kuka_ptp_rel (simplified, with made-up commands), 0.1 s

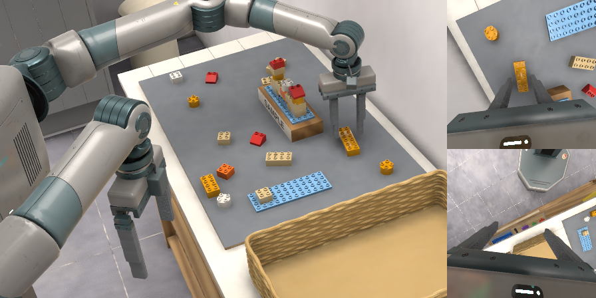R joints 114 39 -87 115 -65 98 -102, 494 -168 1039, 0 0 -100, 0 100 0, 128. L joints 98 45 -115 57 105 -77 124, 725 502 794, -1 0 -100, -91 -42 1, 50. Torso joints 578. Base. Camera 967 -985 1931, -29 74 -61, 96 27 -13

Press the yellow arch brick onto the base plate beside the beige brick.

L: PTP_REL {A1 0.00, A2 0.10, A3 0.01, A4 0.16, A5 -0.06, A6 0.14, A7 0.11}
